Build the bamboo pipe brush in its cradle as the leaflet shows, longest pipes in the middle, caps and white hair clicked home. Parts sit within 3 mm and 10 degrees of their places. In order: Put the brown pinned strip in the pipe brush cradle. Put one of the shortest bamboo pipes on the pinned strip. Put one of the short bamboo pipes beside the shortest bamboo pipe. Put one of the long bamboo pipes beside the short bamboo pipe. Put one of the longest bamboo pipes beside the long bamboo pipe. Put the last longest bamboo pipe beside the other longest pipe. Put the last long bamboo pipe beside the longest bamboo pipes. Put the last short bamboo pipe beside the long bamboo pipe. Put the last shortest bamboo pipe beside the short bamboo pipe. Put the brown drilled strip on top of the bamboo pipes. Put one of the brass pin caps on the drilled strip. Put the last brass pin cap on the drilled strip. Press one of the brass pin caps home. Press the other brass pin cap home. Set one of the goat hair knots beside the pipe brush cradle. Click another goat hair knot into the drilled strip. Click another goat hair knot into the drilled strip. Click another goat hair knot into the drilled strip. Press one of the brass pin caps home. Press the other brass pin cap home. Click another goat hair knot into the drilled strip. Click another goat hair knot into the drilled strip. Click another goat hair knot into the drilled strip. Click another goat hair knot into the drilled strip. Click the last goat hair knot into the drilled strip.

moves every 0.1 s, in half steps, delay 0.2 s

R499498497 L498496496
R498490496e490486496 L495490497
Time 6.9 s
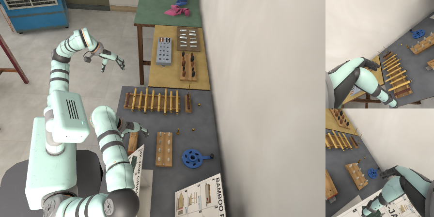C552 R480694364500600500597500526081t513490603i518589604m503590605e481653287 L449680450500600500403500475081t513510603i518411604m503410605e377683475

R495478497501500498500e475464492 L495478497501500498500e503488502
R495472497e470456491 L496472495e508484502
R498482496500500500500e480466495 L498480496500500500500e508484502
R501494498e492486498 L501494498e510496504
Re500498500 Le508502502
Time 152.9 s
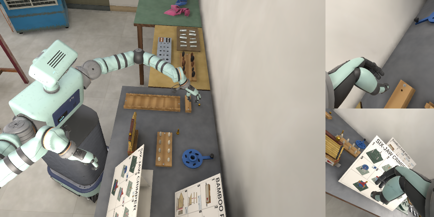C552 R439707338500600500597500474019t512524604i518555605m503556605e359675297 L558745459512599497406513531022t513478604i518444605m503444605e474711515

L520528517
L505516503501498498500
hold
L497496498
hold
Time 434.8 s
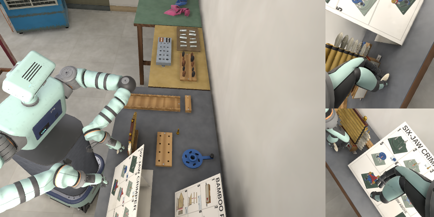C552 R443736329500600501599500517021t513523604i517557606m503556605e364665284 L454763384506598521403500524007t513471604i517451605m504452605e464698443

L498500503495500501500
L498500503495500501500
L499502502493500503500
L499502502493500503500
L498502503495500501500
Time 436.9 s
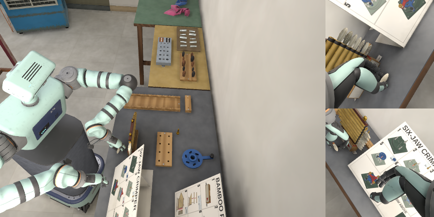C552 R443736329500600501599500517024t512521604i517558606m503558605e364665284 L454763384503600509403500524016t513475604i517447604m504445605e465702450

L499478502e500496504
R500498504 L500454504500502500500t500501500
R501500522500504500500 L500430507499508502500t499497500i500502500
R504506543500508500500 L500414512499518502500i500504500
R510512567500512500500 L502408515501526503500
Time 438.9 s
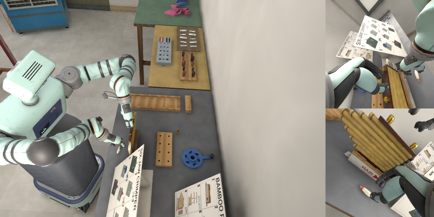C552 R454753385500600504598500482024t512521604i517558606m503558605e411664330 L470715395498600507461493592022t512478605i518444606m504444605e461696482

L498528499
L498522499
L498514499
L496512500
L496512500
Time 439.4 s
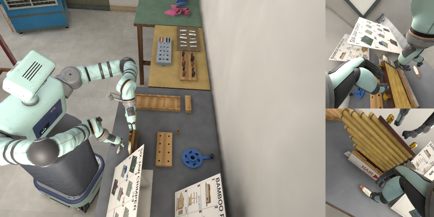C552 R454753384500600504598500482024t512521604i517558606m503558605e411664330 L473722396498600507469493595022t512478605i518444606m504444605e460702484

L498514499
hold
L501514503i500497501
hold
Li500496502
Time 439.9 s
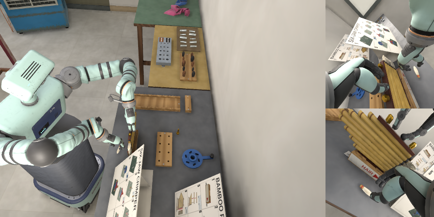C552 R454753384501600504598500482024t512521604i517558606m503558605e411664330 L472723396499600506469494595020t512478605i518446604m504444605e460703484

R500500500 Li500495502
R500512500
R500526500500502500500 Li500494502
R501534498e513520510
R501536498498502499500e514524511
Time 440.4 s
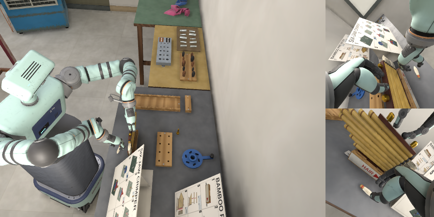C552 R454754384501600504598500482024t512521604i517558606m503558605e411666330 L472723396499600505469494595020t512478605i517446605m504444605e460703484

R500528500e513524506 Li500494502
R500518500e509520501 Li501493502
R498510499e504510500
Li501493502
Li501492502
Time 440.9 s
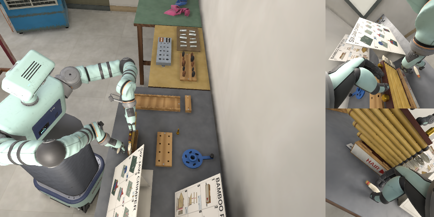C552 R454763384501600503598500480024t512521604i517558606m503558605e415671332 L473723396499600505469495595021t512478605i517446605m504444605e460703484

hold
Rt500503500i500496500m500497500
Rt500505500i500494500m500495500
Rt500505500i500494500 Li500491502
Rt500505500i500493500m500495500
Rt500504500i500493500m500495500
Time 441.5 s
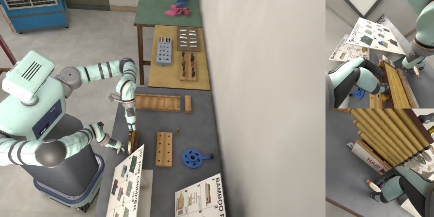C552 R454763384501600503598500480020t513523604i517555606m503556605e415671333 L473723396499600505469495595021t512478605i518445605m504444605e460703484

Rt500504500i500493499m500495500 Li501491502
Rt500505500i500492499m500495500 Li501490502
Rt500499500i500498499m500495500 L500514500
Rt500503499i500496499m500499500
Rt501508497i500494497m500499498
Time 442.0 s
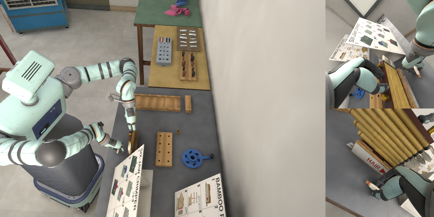C552 R454763384501600503598500480008t512527605i518548606m503548606e415671333 L473723396499600505469494595021t512478605i518445605m504444605e460703484

Rt502514496i499492497m500499498
Rt502515495i499491496m500497498
R500496500 Li501489503
R501480498
R500458496 Li501489502
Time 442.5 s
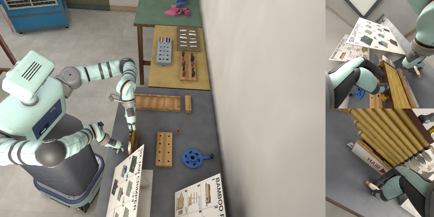C552 R454763384501600503598500480007t512528604i517547606m503548605e415671333 L473723396499600505469494595021t512478605i518445605m504444605e460703484

R500436488
R503420480 Li501488501
R504412474
R505408473
R506408471
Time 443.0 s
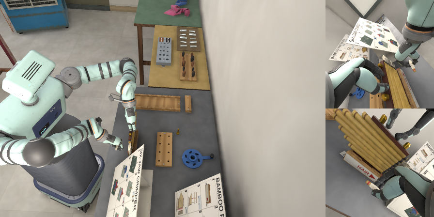C552 R455750382501600503598499480007t513528604i518547606m503548605e409663329 L473723396499600505469495595021t512478605i518444606m504444605e460703484

R507408469501498498500
R517418468502494492500t501512496i499490496
R528434466502490485500
R539464467504486479500
R543490472504484474500e496526460
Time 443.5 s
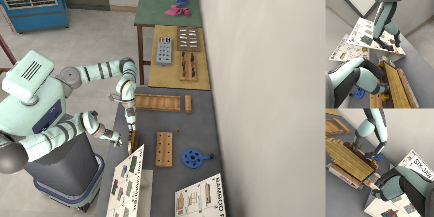C552 R457726374504600504598497482007t512528604i517547606m503548605e396652318 L473723396499600505469495595021t512478605i518444605m504444605e460703484

R545508481503484476500
R543520487503486480500
R533528492503492488500 Li501488502
R520528498
R511518502
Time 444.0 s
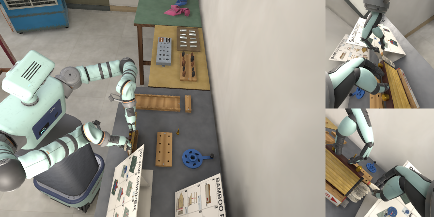C552 R470724368524597509597477496007t512528604i517547606m503548605e396659308 L473723396499600505469494595021t512478605i518444605m504444605e460703484

Li501487502
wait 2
Li501487501
hold
R500500496
hold
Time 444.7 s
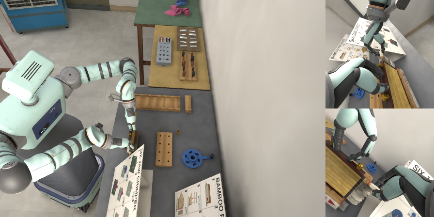C552 R472728368525596510597475497007t512528604i517547606m503548605e398663308 L473723396499600506469494595021t512478605i518444605m504444605e460703484

hold
R500498500
Li501488503
hold
R502500501
R502502504
R501502505 Li501487502
R501500505
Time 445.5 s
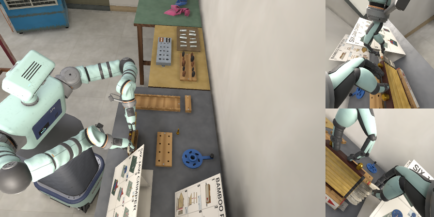C552 R472728368525596510597475497007t512528604i517547606m503548605e398663308 L473723396499600505469494595021t512478605i518444605m504444605e460703484

R500500507
R500500507500502500500
R498498508500506500500
R498498508498510499500 Li501487501
hold
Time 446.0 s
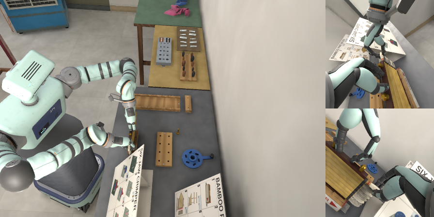C552 R473728370525596509597476496007t512528604i517547606m503548605e400663310 L473723396499600505469494595021t512478605i518444606m504444605e460703484

R499498502
hold
hold
R500500500500502500500t501515495i500488495m501496498
R498500503499506502500t503524490i500482492m501493497
